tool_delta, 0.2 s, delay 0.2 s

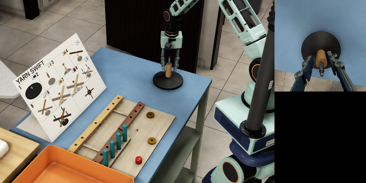R 162 1105 1593, 0 100 0, -100 0 0, 42. Base. Camera 1191, 0 62 79, 100 -1 0

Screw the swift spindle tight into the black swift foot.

R500500500500501391500 B500500500
